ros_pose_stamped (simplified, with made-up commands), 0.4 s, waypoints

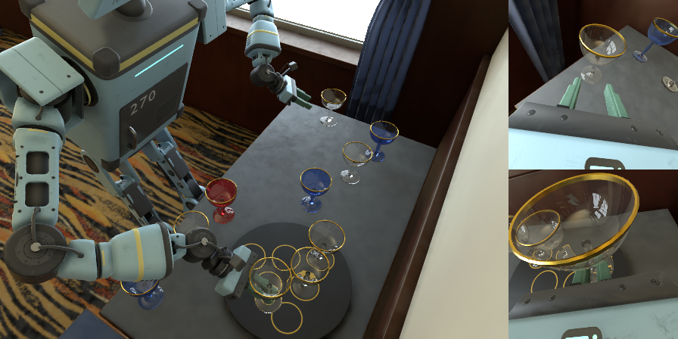R 616 -230 101, 83 16 -54, 19 -98 0, 12. L 350 496 91, 72 44 -54, 53 -85 2, 44. Base. Camera 772 -543 920, -36 57 -74, 84 54 0
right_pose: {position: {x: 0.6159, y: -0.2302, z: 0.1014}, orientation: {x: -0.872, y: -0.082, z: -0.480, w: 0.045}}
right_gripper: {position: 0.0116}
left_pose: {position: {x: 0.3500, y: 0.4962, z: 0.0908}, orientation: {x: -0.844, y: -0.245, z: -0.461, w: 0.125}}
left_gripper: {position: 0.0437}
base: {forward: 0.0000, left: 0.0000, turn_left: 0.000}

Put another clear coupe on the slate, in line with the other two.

right_pose: {position: {x: 0.6284, y: -0.2412, z: 0.0966}, orientation: {x: -0.872, y: -0.077, z: -0.482, w: 0.038}}
right_gripper: {position: 0.0077}
left_pose: {position: {x: 0.3499, y: 0.4964, z: 0.0908}, orientation: {x: -0.844, y: -0.245, z: -0.461, w: 0.125}}
base: {forward: -0.0002, left: -0.0001, turn_left: 0.000}
